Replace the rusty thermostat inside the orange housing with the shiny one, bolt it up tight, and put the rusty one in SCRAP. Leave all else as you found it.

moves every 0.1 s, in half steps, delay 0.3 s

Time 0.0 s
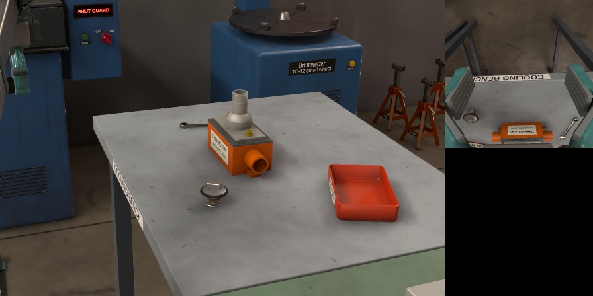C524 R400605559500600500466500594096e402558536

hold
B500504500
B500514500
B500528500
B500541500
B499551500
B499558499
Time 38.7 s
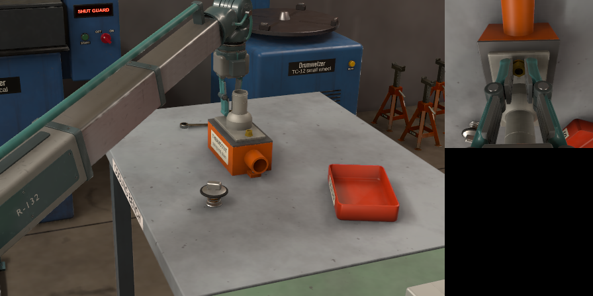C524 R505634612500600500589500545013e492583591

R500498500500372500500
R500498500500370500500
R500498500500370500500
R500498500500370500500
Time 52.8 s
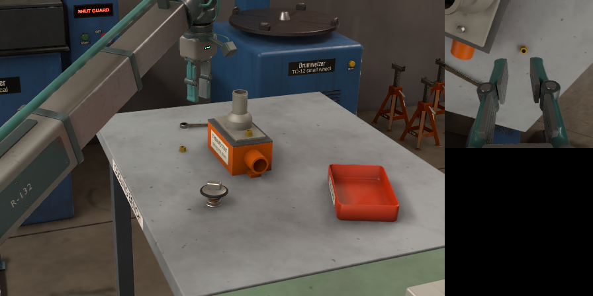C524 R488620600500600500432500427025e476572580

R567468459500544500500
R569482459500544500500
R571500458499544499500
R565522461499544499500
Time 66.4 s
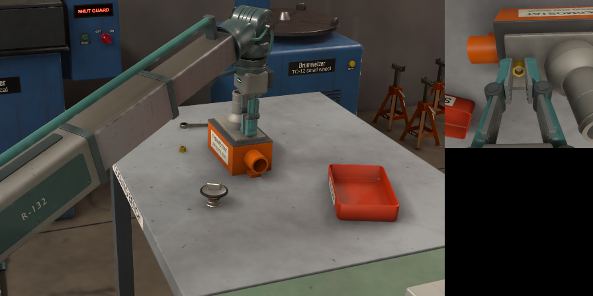C524 R515635584500600500455500589013e500584565

R499500501500370500500
R499500501500370500500
R499500501500370500500
R499500501500372500500
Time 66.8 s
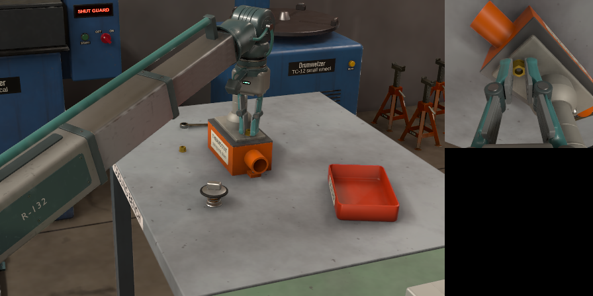C524 R515635584500600500404500529013e500584565

R499500501500372500500
R499500501500370500500
R499500501500370500500
R499500501500370500500
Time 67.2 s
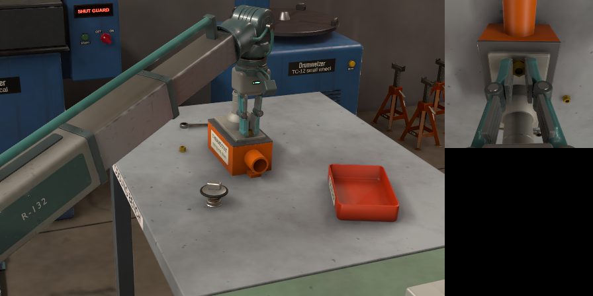C524 R515635584500600500413500451013e500584565

R499500501500372500500
R497500500500372500500
R497500500500370500500
R497500500500394500500
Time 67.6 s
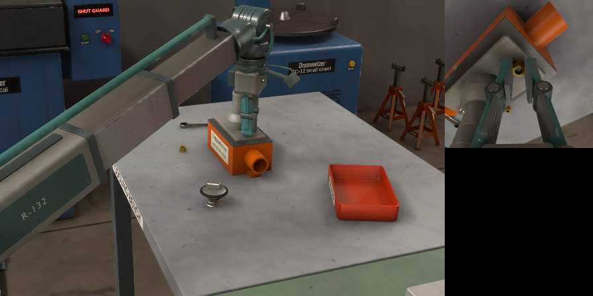C524 R515635584500600500475500403013e500584565

R497500500500438500500
hold
R497500500500494500500
hold
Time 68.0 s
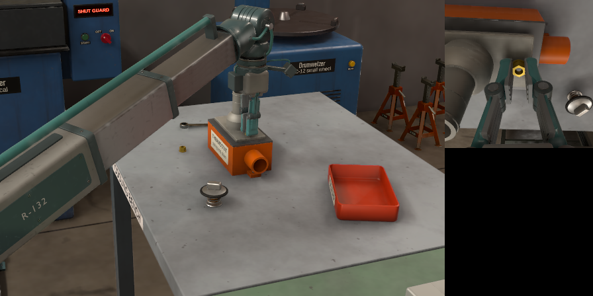C524 R515635584500600500549500413013e500584565

hold
R499500499500500500510
R499500499500500500508
hold
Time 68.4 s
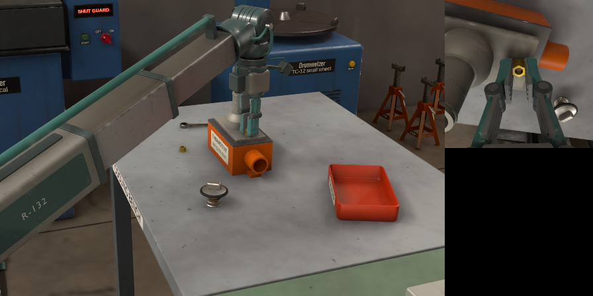C524 R515635584501600500559500419013e500584565

R500500500
R500500500500526500500
R500500500500568500500
R500500500500606500500
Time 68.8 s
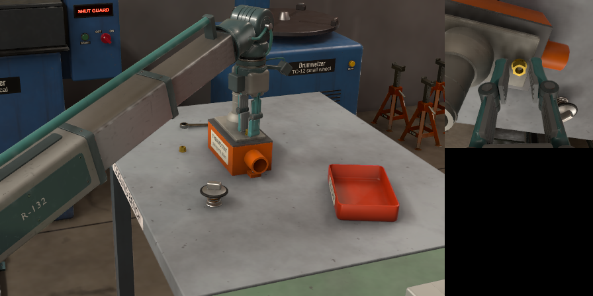C524 R515635584500600500559500419022e500584565

R500500500500622500500
R500500500500628500500
R500500500500628500500
R500500500500630500500
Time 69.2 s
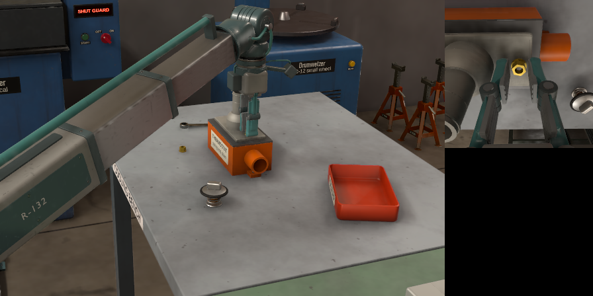C524 R515635584500600500529500404021e500584565

R500500500500630500500
R500500500500630500500
R500500500500628500500
R500500500500628500500
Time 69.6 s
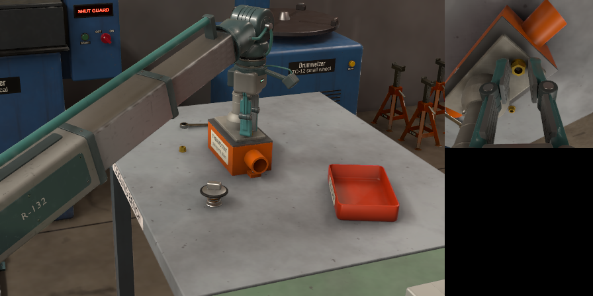C524 R515635584500600500451500413021e500584565

R500500500500628500500
R500500500500630500500
R500500500500630500500
R500500500500630500500
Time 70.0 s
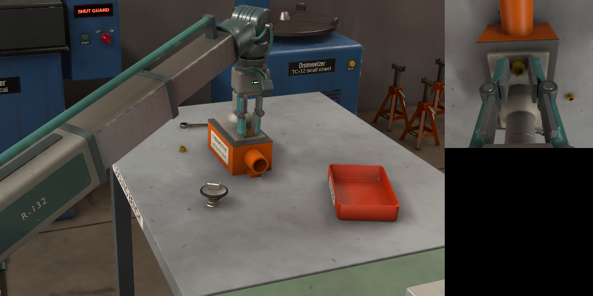C524 R515635584500600500406500465021e500584565

R500500500500628500500
R501500501500628500500
R500500500500628500500
R500500500500630500500
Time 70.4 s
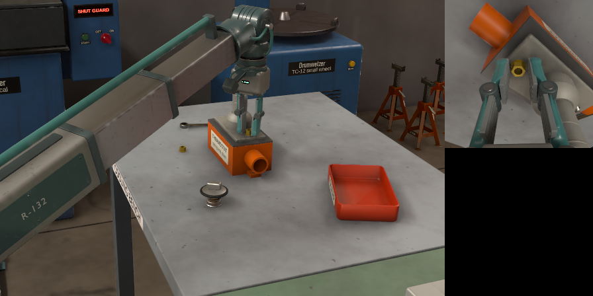C524 R515635584500600500415500552021e500584565

R500500500500630500500
R500500500500630500500
R500500500500628500500
R500500500500628500500
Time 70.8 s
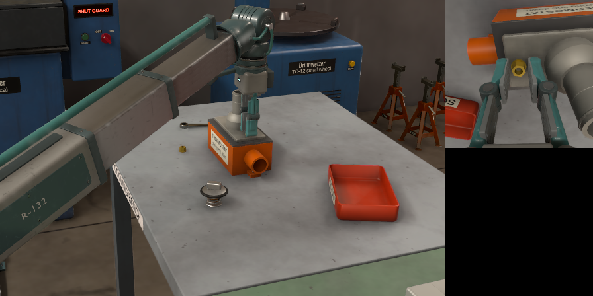C524 R515635584500600500479500598021e500584565

R500500500500628500500
R500500500500630500500
R500500500500630500500
R500500500500606500500
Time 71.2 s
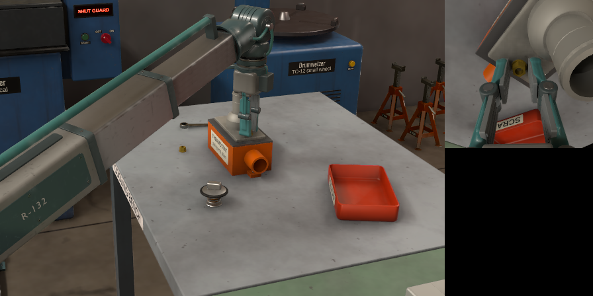C524 R515635584500600500555500583021e500584565

R500500500500562500500
hold
hold
hold
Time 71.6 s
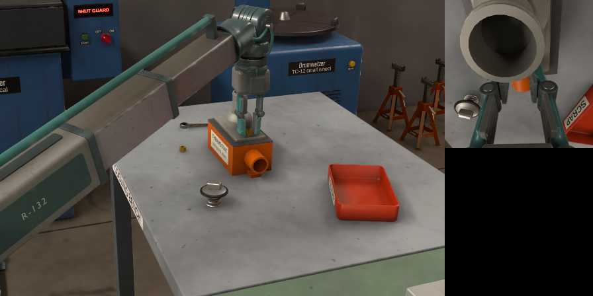C524 R515635584500600500598500521021e500584565

R500500500500500500479
hold
hold
hold
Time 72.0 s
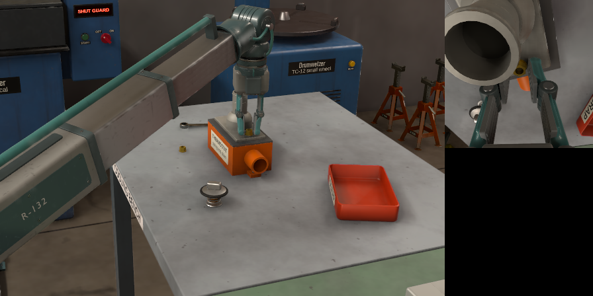C524 R515635584500600500599500510021e500584565

hold
hold
R500500500500492500500
R500500500500454500500
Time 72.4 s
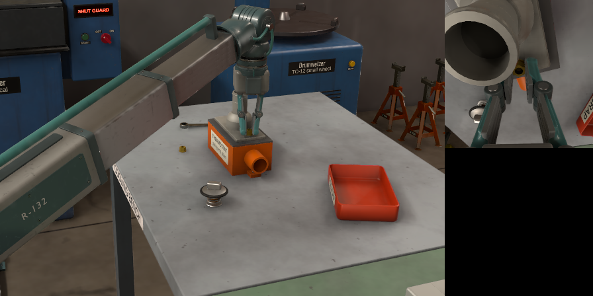C524 R515635584500600500599500510013e500584565

R500500500500412500500
R500500500500384500500
R500500500500374500500
R500500500500372500500
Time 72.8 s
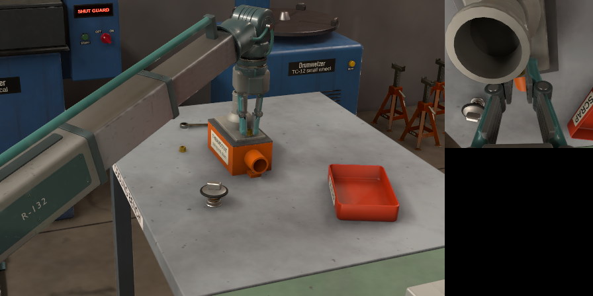C524 R515635584500600500597500526013e500584565

R500500500500372500500
R500500500500372500500
R500500500500372500500
R500500500500370500500
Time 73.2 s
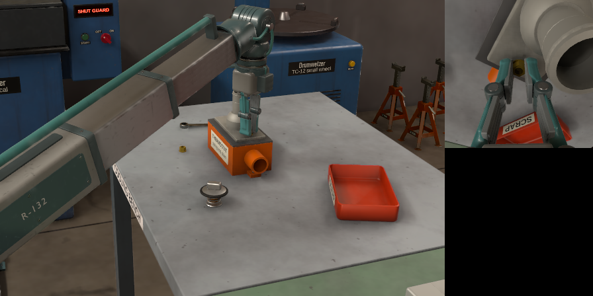C524 R515635584500600500559500581013e500584565

R500500500500370500500
R500500500500370500500
R500500500500372500500
R500500500500372500500
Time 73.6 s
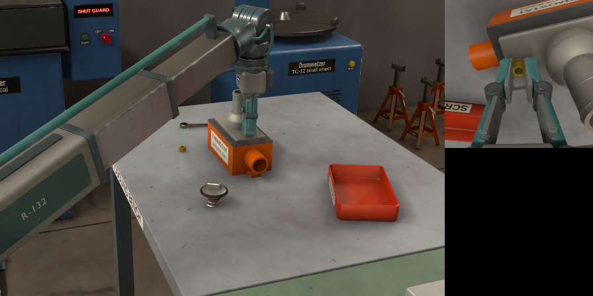C524 R515635584500600500473500596013e500584565

R500500500500370500500
R500500500500370500500
R499500501500370500500
R499500501500372500500
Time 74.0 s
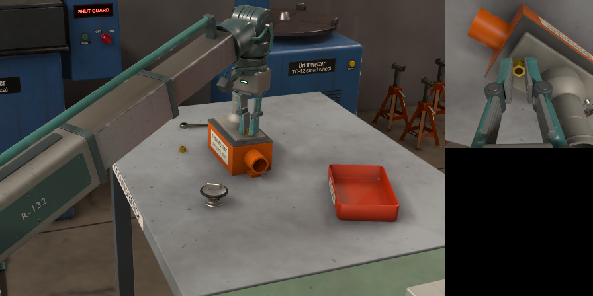C524 R515634584500600500412500548013e500584565

R500500500500372500500
R500500500500370500500
R500500500500370500500
R499500501500370500500
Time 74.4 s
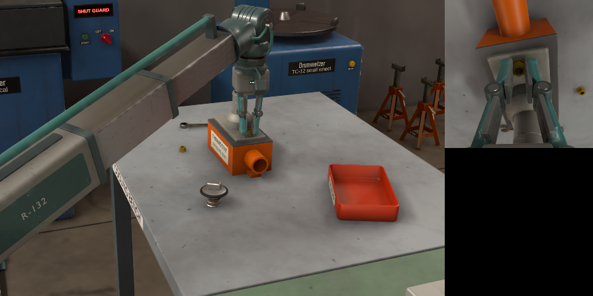C524 R515634584500600500402500479013e500584565

R499500501500372500500
R499500501500372500500
R500500500500370500500
R500500500500370500500
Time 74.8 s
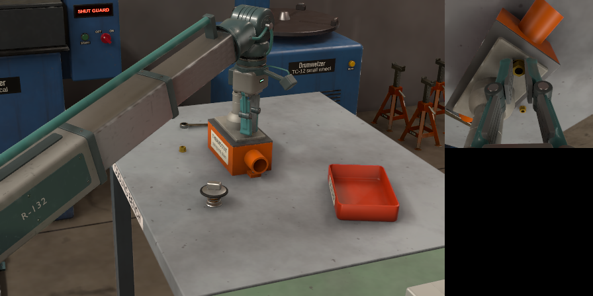C524 R515634584500600500447500415013e500584565

R500500500500378500500
R499500501500416500500
R499500501500458500500
hold
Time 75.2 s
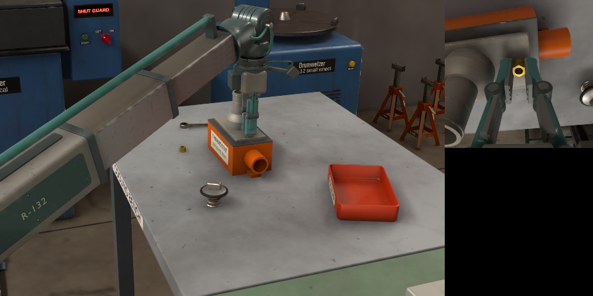C524 R515634584500600500534500406013e500584565

hold
hold
R500500500500500500510
R500500500500500500508
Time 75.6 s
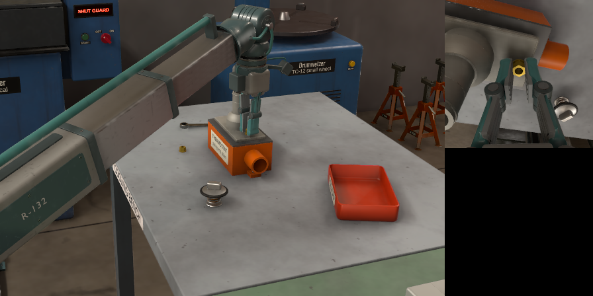C524 R515634584500600500559500419013e500584565

hold
hold
R500500500500508500500
R500500500500546500500
R500500500500588500500
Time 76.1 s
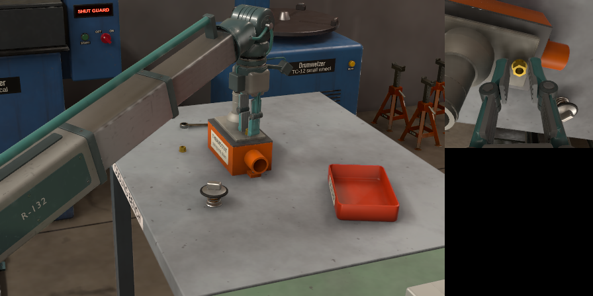C524 R515634584500600500559500419021e500584565

R500500500500616500500
R500500500500626500500
R500500500500628500500
R500500500500630500500
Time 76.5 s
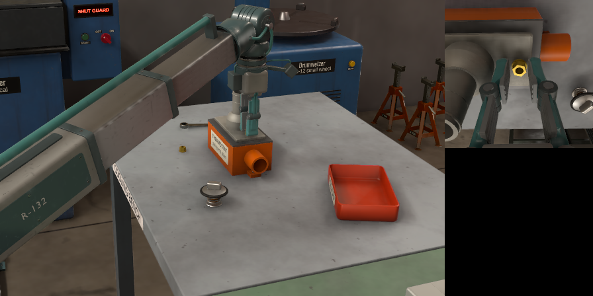C524 R515634584500600500529500404021e500584565

R500500500500630500500
R500500500500630500500
R500500500500628500500
R500500500500628500500
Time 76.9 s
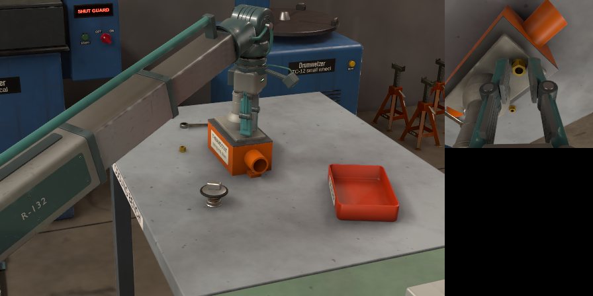C524 R515634584500600500451500413021e500584565

R500500500500628500500
R500500500501630501500
R500500500501630501500
R500500500500630500500
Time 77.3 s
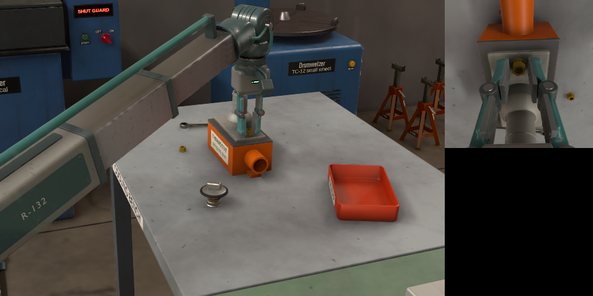C524 R515634584500600500403500475021e500584565

R500500500500628500500
R500500500500628500500
R500500500500628500500
R500500500500630500500
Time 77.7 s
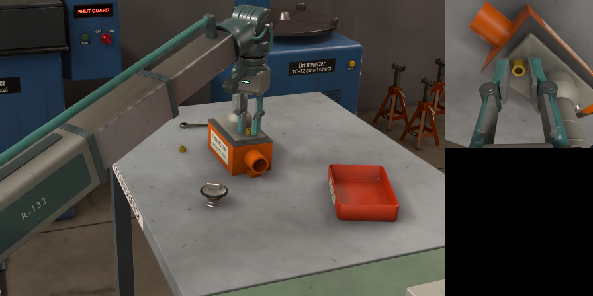C524 R515634584500600500415500553021e500584565

R500500500500630500500
R500500500500630500500
R500500500501628501500
R500500500501628501500
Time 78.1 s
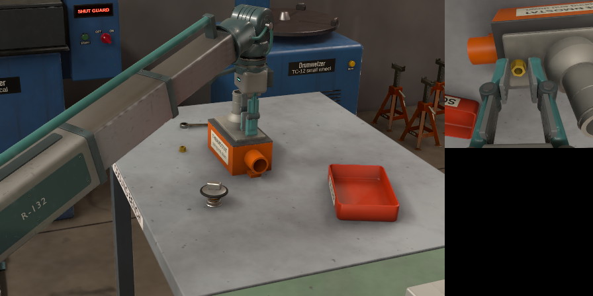C524 R515634584500600500469500595021e500584565

R500500500500628500500
R500500500500630500500
R500500500500630500500
R500500500500622500500
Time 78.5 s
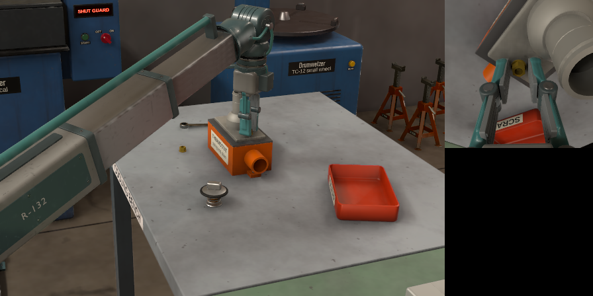C524 R515634584500600500556500583021e500584565

R500500500500584500500
R500500500500542500500
hold
hold
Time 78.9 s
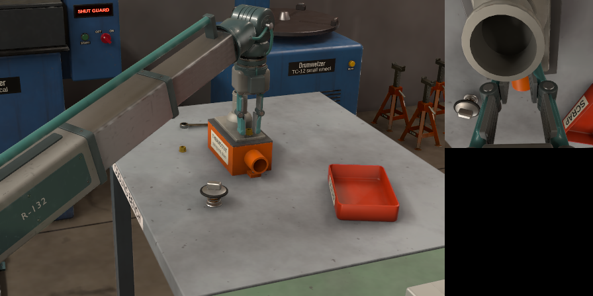C524 R515634584500600500598500521021e500584565

hold
R500500500500500500479
hold
hold
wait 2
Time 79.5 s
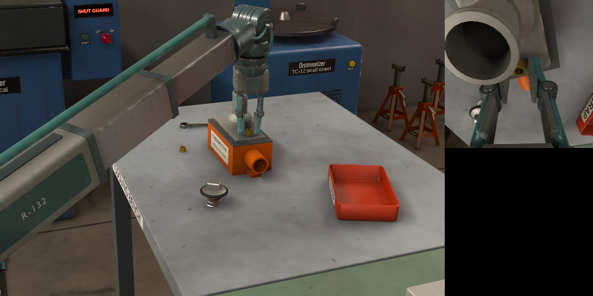C524 R515634584500600500600500510021e500584565

hold
R500500500500492500500
R500500500500454500500
R500500500500412500500
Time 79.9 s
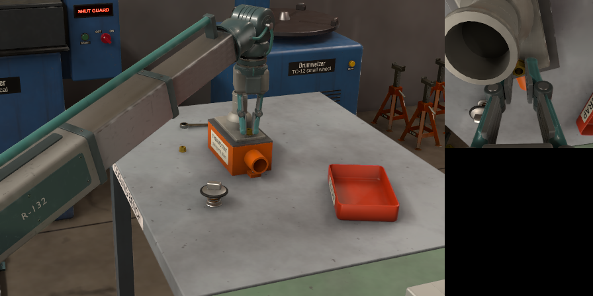C524 R515634584500600500600500510013e500584565

R500500500500384500500
R500500500500374500500
R500500500500372500500
R500500500500372500500
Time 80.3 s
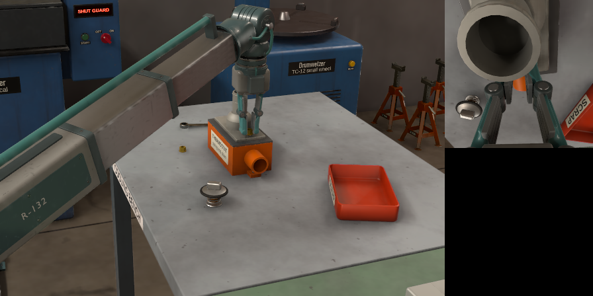C524 R515634584500600500594500534013e500584565

R500500500500370500500
R500500500500370500500
R500500500500370500500
R500500500500372500500
